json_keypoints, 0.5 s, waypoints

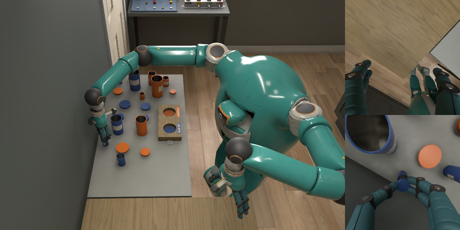R 579 -352 65, -1 0 -100, -1 100 0, 17, tips 0 -18 144, 12 16 146, -12 16 146. L 420 255 228, 0 0 -100, 0 -100 0, 126, tips 0 75 145, 12 -74 147, -12 -74 147. Base. Camera 877 561 1119, -42 -56 -71, -81 59 1
{"right": {"points": [579.5, -351.1, 184.7, 578.7, -370.0, 64.7, 578.4, -333.1, 64.6], "thumb": [0.0, -17.9, 144.2], "index": [11.5, 16.4, 146.2], "middle": [-11.5, 15.8, 146.0]}, "left": {"points": [419.7, 254.7, 348.2, 419.8, 181.8, 228.1, 419.7, 327.9, 228.2], "thumb": [0.0, 75.1, 145.4], "index": [11.5, -74.1, 146.5], "middle": [-11.5, -74.1, 146.5]}, "base": [0.0, 0.0, 0.000]}

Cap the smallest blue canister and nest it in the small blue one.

{"right": {"points": [576.0, -352.2, 164.7, 575.2, -363.5, 44.7, 575.0, -341.7, 44.7], "thumb": [0.0, 13.2, 127.1], "index": [11.5, -10.2, 133.7], "middle": [-11.5, -10.1, 134.0]}, "left": {"points": [419.7, 254.5, 348.1, 419.7, 181.6, 228.1, 419.6, 327.7, 228.2]}, "base": [0.0, -0.1, 0.000]}
